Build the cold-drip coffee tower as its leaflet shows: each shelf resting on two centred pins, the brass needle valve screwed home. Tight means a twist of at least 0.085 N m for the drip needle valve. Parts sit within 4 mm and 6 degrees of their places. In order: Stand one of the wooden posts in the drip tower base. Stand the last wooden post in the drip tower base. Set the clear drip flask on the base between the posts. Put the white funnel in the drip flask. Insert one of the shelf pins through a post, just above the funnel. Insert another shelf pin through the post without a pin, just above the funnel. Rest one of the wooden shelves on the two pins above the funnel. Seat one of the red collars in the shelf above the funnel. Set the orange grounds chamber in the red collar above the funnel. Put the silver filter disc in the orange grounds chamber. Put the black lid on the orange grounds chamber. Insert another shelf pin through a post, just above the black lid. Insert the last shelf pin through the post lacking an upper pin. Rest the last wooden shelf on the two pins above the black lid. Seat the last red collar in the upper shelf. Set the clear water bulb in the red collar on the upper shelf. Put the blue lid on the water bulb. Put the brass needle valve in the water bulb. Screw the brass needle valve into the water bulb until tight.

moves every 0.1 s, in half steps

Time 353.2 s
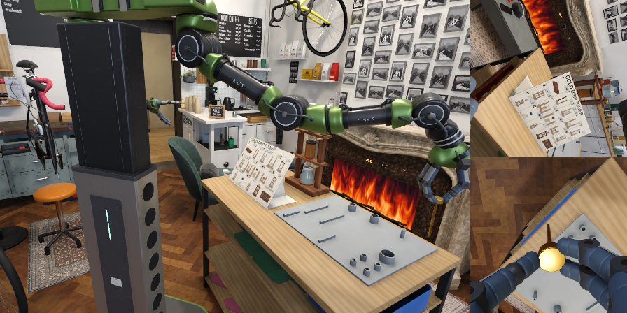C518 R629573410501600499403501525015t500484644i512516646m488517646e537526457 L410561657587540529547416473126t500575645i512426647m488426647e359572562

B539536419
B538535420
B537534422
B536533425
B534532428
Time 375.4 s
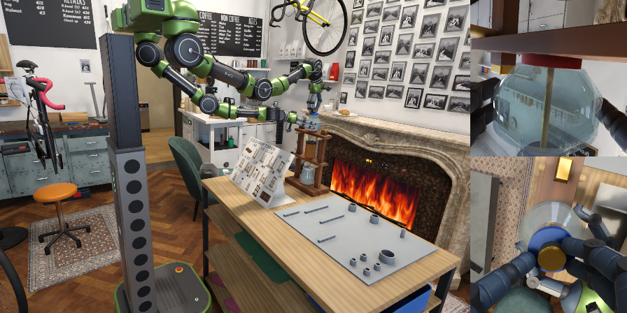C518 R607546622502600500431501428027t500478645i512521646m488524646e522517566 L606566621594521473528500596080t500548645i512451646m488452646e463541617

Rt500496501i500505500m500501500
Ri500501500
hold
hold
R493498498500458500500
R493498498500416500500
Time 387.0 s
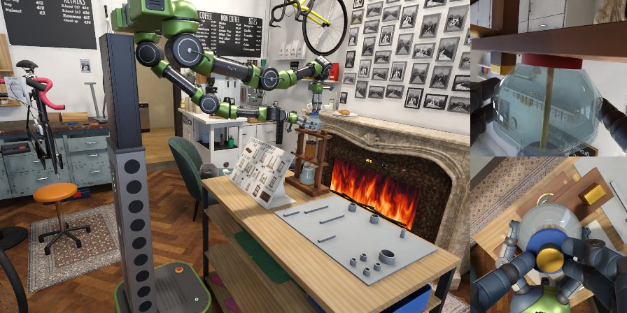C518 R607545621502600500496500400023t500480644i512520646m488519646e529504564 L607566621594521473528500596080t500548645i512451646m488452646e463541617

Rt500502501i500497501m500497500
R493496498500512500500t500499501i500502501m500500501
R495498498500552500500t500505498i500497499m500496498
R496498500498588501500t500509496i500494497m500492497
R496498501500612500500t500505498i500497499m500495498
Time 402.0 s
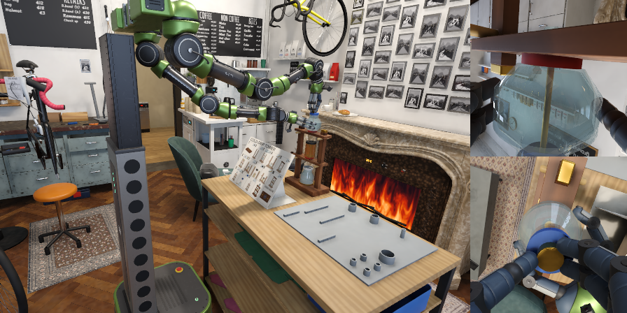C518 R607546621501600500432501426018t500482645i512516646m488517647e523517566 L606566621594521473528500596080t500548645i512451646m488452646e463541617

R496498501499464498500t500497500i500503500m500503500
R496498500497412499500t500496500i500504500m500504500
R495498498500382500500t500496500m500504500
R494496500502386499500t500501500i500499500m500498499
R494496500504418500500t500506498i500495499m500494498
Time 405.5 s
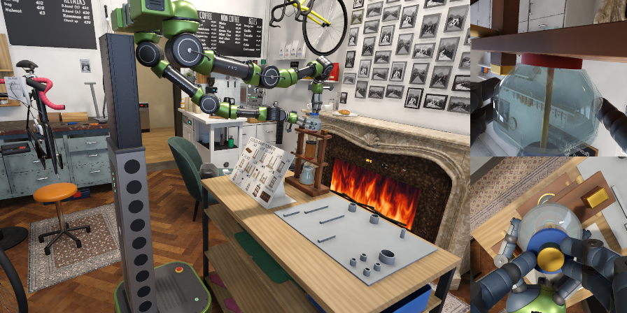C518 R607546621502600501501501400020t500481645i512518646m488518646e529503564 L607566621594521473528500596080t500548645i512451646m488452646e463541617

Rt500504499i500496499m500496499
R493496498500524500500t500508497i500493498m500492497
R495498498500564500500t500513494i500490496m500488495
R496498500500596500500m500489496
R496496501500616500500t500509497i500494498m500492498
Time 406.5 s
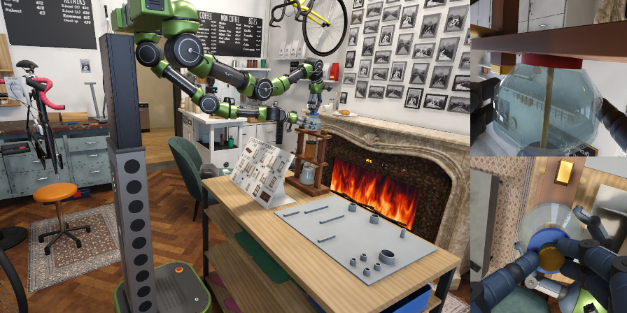C518 R607546621502600500432501427016t500483644i512516646m488517646e523517566 L607566621594521473528500596080t500548645i512451646m488452646e463541617

hold
R494496500500506500500t500506498i500495499m500494498
R494496500500502500500t500502499i500498499m500498499
R494496500500466500500t500499500i500501500m500501500
R494498500500420500500t500498500i500502500m500502500
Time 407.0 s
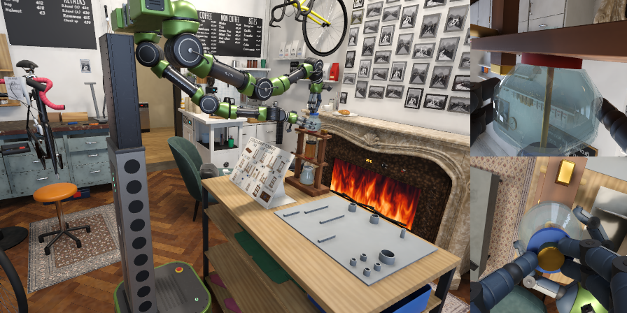C518 R607546621502600500435501424019t500482645i512517646m488518646e523517566 L606566621594521473528500596080t500548645i512451646m488452646e463541617

R495498498500388500500t500497500i500503500m500503500
R495498498502380499500t500501500i500499500m500499500
R494496500503408501500t500507498i500494498m500494498
R492496501503444501500t500514496i500489497m500488497
Rt500517493i500486495m500485495
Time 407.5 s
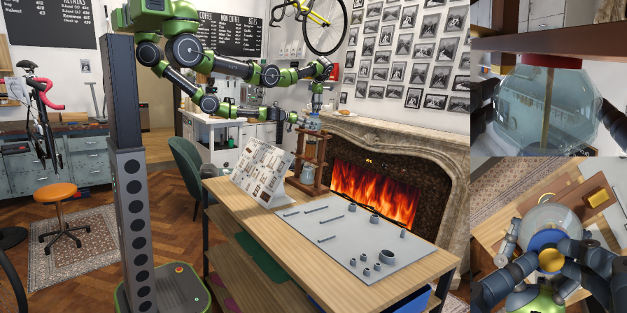C518 R607546621501600501502501400016t500483644i512516646m488517646e529502564 L607566621594521473528500596080t500548645i512451646m488452646e463541617

R491496499502498499500
R493496498500536500500t500511496i500491497m500489496
R495496498500574500500t500509497i500493498m500490497
R496496500500604500500
R496496501499618498500t500509497i500494498m500491497
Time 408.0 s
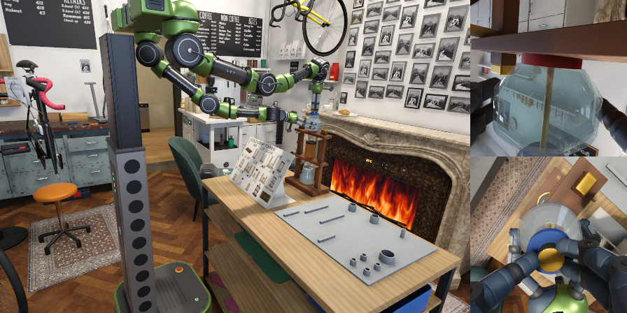C518 R607546621501600500460500408016t500483644i512515646m488517646e526511564 L607566621594521473528500596080t500548645i512451646m488452646e463541617

R494496502501600497500t500504499i500497499m500496499
R496496501501564497500t500499500i500501500m500501500
R494496502499502498500t500498500i500502500m500502500
R496498500499440498500t500497500i500503500m500503500
R495498498500396500500t500497500i500503500m500503500
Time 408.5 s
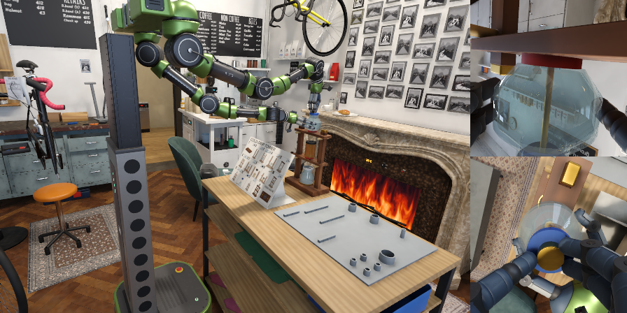C518 R607546621502600499448500414022t500480645i512518646m488520647e523516565 L606566621594521473528500596080t500548645i512451646m488452646e463541617

R495498498500378500500t500500501i500501501m500498500
R494496500502398499500t500503501i500501501m500495500
R492496501503432501500
R490496502503466501500i500499500m500498500
Rt500506497i500494498m500495498
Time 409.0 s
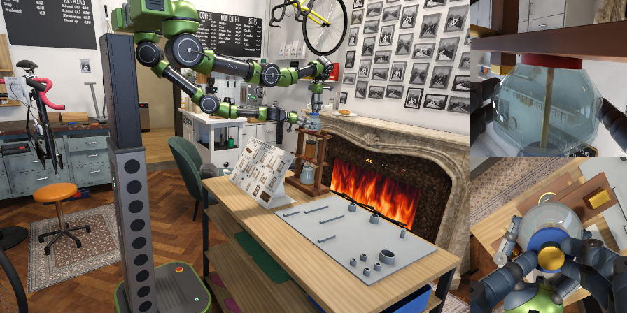C518 R607546622501600501504501400020t500482646i512519647m488518647e529501564 L607566621594521473528500596080t500548645i512451646m488452646e463541617

Rt500512494i500489496m500490496
Rt500515493i500487495m500487495
R495496498500520500500t500511496i500491497m500490496
R493496498500546500500i500491497m500490496
R494496500499568498500
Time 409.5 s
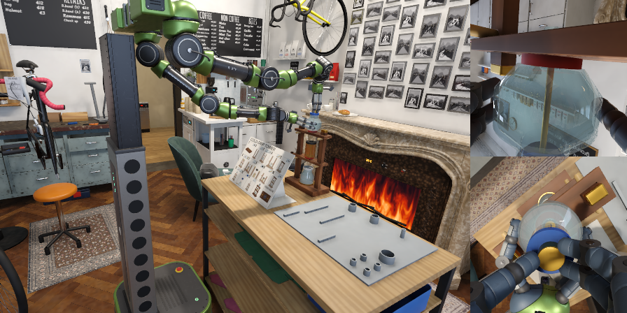C518 R607546621501600501488501401016t500483644i512517646m488516646e529505563 L607566621594521473528500596080t500548645i512451646m488452646e463541617

R494496500499578498500
R494496502501562497500
hold
R496496500500514500500
hold
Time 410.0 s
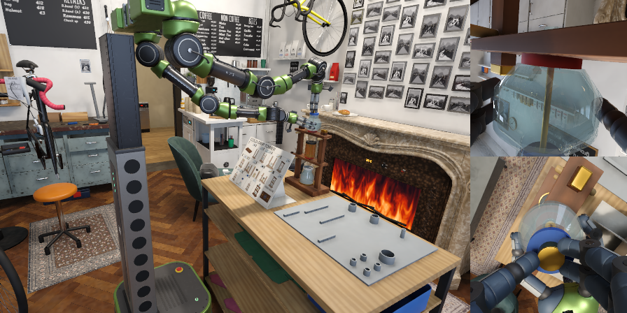C518 R607546621502600501457501410016t500483645i512517646m488516646e525514564 L606566621594521473528500596080t500548645i512451646m488452646e463541617

R496496500500500500500
hold
hold
R494496500500514500500
R494496500500526500500
R496496501500536500500
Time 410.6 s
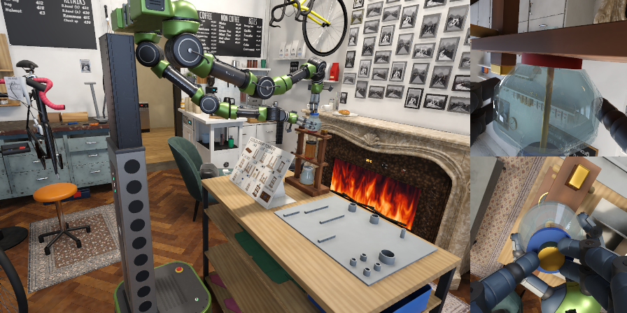C518 R607546621502600500451501413016t500483645i512517646m488516646e524515565 L607566621594521473528500596080t500548645i512451646m488452646e463541617

R496496501500538500500
R496496501499538498500
R496496500499536498500t500513495i500490497m500488496
R496496500499526498500t500515494i500488496m500487495
Rt500517493i500487496m500485495
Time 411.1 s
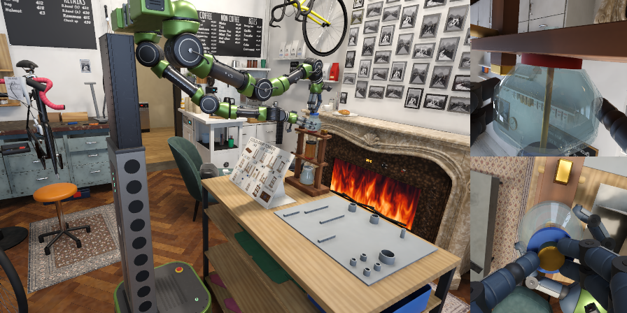C518 R607546621502600500430501429016t500483644i512516646m488516646e522517566 L607566621594521472528500596080t500548645i512451646m488452646e463541617

hold
Rt500516493m500485494
Ri500487495
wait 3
R494494500
hold
hold
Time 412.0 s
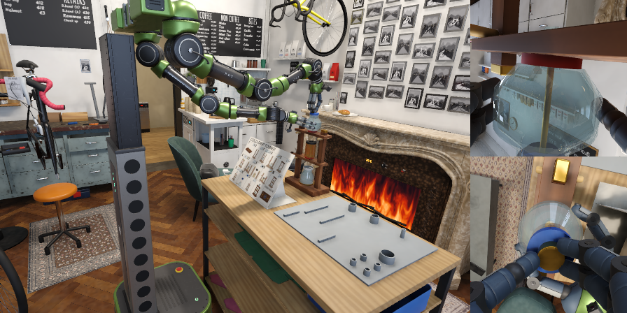C518 R607546621502600500429501430015t500484644i512516646m488516646e522517566 L607566621594521472528500596080t500548645i512451646m488452646e463541617

hold
Rt500508497i500494498m500493497
Rt500499500i500499500m500499500
Rt500499500i500501500m500501500
Rt500498500i500503500m500503500
Rt500497500i500504500m500504500
Rt500497500i500504500
hold
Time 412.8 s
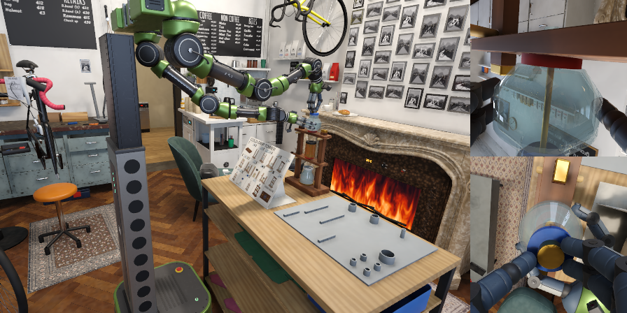C518 R607545621502600500428501430024t500479645i512520646m488520647e522517566 L606566621594521473528500596080t500548645i512451646m488452646e463541617

Rt500498500m500502500
Rt500498500i500501500m500502500
Ri500501500
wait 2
R496498500500476500500t500499501
R494498500500434500500
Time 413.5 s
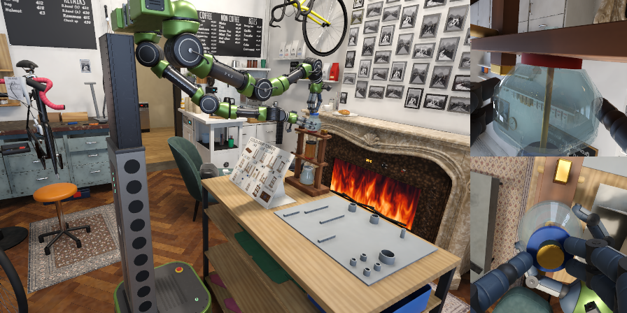C518 R607545621502600500434501425029t500476645i512523647m488523647e522517566 L606566621594521473528500596080t500548645i512451646m488452646e463541617

R493498498500398500500
R495496498500378500500
R495496498503392501500t500506500i500495500m500495500
R494494500503426501500
R492496501503462501500t500506500i500495500m500495500
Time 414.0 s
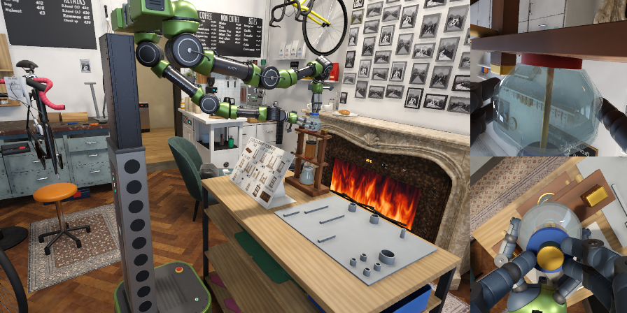C518 R607545621502600501500501400021t500481646i512519647m488519647e529504563 L607566621594521473528500596080t500548645i512451646m488452646e463541617

Rt500505500i500495500m500495500 Lt500478499i500519499m500518498
Rt500505498i500497499m500497499
Rt500511495i500491497m500492497
R493498498500506500500t500518492i500487495m500487495
R493496498500516500500t500517492i500486494m500487495
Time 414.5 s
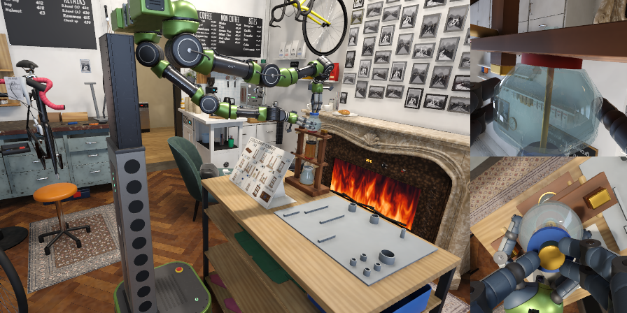C518 R607546621501600501503501400016t500484645i512517647m488517646e529502563 L607566621594521473528500596080t500548645i512451646m488452646e463541617

R493496498500526500500t500517492
R493496498500532500500t500518492i500485494m500486494
R494496500500528500500
R494496500499518498500t500517493m500486495
hold
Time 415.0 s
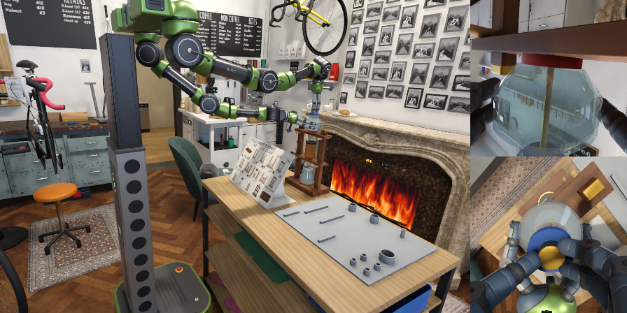C518 R607546621501600501484501401015t500484645i512517646m488516646e527508564 L607566621594521472528500596080t500548646i512451646m488452646e463541617

hold
hold
R494496500502516499500
R496496500500532500500
R496496500500542500500
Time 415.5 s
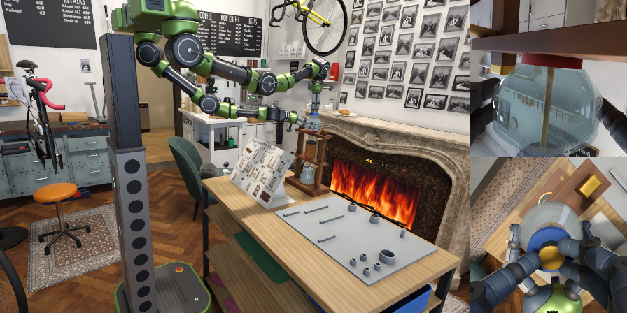C518 R607546621502600501473501404015t500484645i512517646m488516646e527511564 L607566621594521472528500596080t500548646i512451646m488452646e463541617

R496496500500544500500
R496496500500546500500
R496496500500544500500
R496496500500532500500
hold
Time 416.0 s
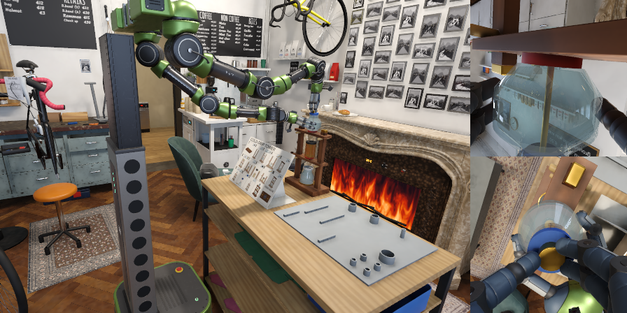C518 R607545621501600500447501415015t500484645i512515646m488517647e524515565 L606566621594521472529500596080t500548646i512451646m488452646e463541617

R496498501499506498500i500488496m500484494
hold
hold
R494496500
hold
hold
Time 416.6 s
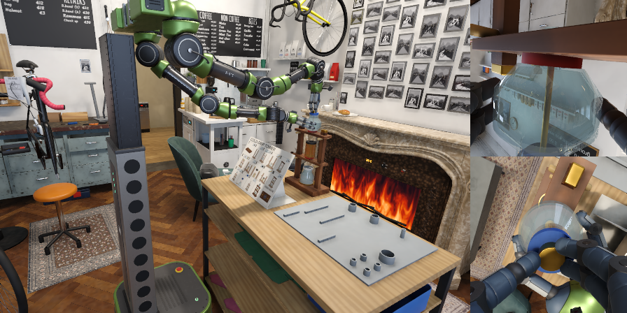C518 R607545621502600500446501416015t500484645i512515646m488517647e524515565 L606566621594521472529500596080t500548646i512451646m488452646e463541617

R496498500500508500500t500509497i500494498m500492497
R496498500500512500500t500501500i500499500m500499500
Rt500498500i500502500m500501500
R494498500500500500500t500497500i500503500m500502500
R494498500500470500500t500497500i500504500m500503500
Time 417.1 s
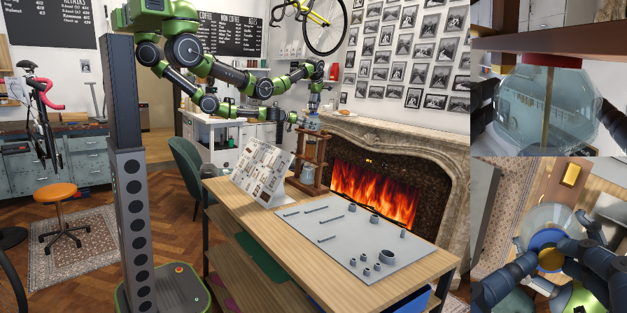C518 R607545621502600500443501418019t500482645i512517647m488519647e524516565 L606566621594521472528500596080t500548646i512451646m488452646e463541617

R494500500500436500500t500495500i500506500m500505500
R495498498500412500500t500495500i500506500m500503500
R495496498500406500500t500503500i500496500m500494499
R495496498502428499500t500504500i500495500m500494499
R492496501502454499500m500494500
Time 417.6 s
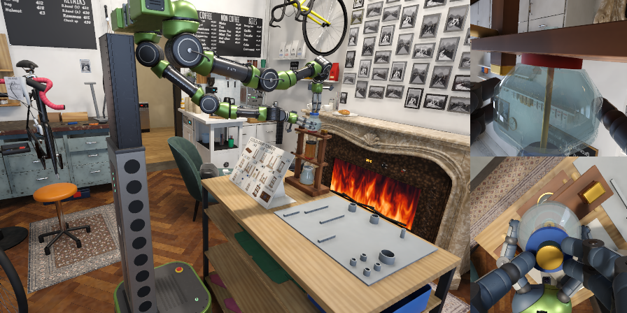C518 R607545621502600500490500401024t500479645i512520647m488520647e528505563 L607566621594521473528500596080t500548646i512451646m488452646e463540617

Rt500504500i500496500m500496500
Rt500503499i500496499m500498499
Rt500509496i500491496m500493497
Rt500514493i500487494m500489495
R495496498500512500500t500515494i500487495m500489496
